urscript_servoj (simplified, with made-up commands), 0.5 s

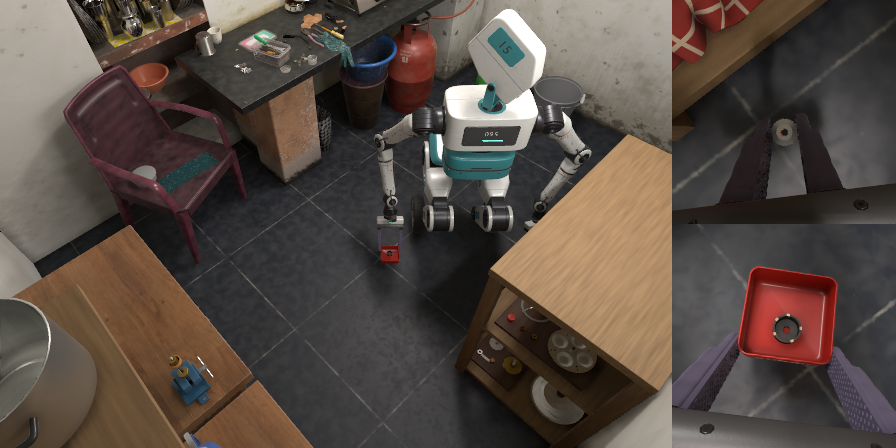R joints -37 28 -20 71 -72 -8 -75, 144 -351 103, 48 0 -88, 1 -100 0, 90. L joints -17 43 -61 68 -45 -28 -55, 136 382 83, 37 11 -92, 26 -96 0, 25. Torso joints 12. Base. Camera 1506 -458 2040, -61 -7 -79, -4 100 -5
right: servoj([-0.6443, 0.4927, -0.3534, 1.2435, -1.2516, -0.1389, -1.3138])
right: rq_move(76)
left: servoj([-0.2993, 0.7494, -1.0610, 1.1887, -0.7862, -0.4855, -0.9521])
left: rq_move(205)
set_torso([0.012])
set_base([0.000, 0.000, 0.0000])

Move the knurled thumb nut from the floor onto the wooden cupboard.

right: servoj([-0.6449, 0.4926, -0.3528, 1.2442, -1.2525, -0.1391, -1.3136])
right: rq_move(82)
left: servoj([-0.3237, 0.7983, -1.0964, 1.2552, -0.8902, -0.4666, -0.9906])
left: rq_move(255)
set_base([0.000, 0.000, -0.0006])
